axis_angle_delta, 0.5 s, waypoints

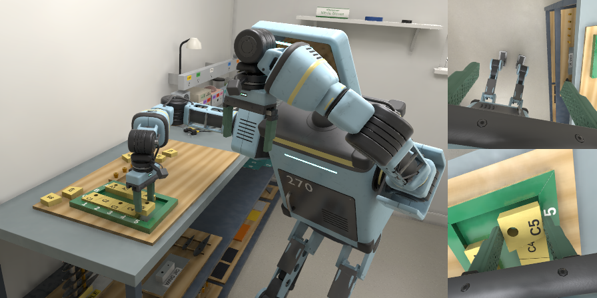R 468 -385 915, -1 0 -100, 95 30 -1, 53. L 431 -34 1225, 1 0 -100, 0 -100 0, 110. Base. Camera 1066 452 1513, -70 -61 -37, -67 74 6

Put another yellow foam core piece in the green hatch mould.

right position: 0.1 -0.1 -0.3; rotation: 0.02 -0.97 -0.24 0.1; gripper: 5.2
left position: 0.0 0.0 0.0
base: 0.0 0.0 0.0
